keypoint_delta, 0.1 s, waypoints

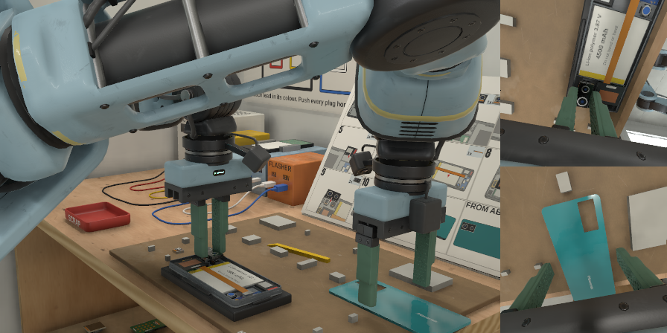R 174 286 663, -1 100 0, 80 1 60, 88. L -55 276 774, 0 100 -1, -80 -1 -60, 18. Base. Camera 1122, 0 21 98, 100 0 0

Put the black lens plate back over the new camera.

R502518499499499501499499501 L501507500504500503495500496 B500500500
